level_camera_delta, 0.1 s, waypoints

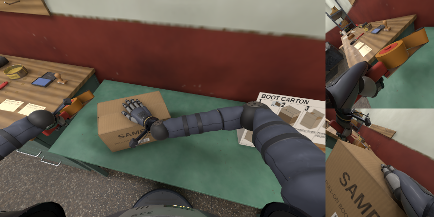R -135 553 358, -28 90 34, -58 -43 69, 28, tips 50 105 75, 24 143 97, 2 153 103, -19 144 98, -40 123 85. L -494 579 345, 7 99 12, 84 0 -55, 0, tips 23 -52 112, 21 -42 90, 6 -33 83, -7 -26 77, -18 -27 80. Base. Head 0 52. Camera 1462, 0 79 62, 100 0 0

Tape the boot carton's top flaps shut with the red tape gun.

R493509498496500497495t501500500i501496505m499494506r502498503l500500500 L493500494501499500500t504480487i499508494m501503498r499500496l502500500 B500500498 E500499
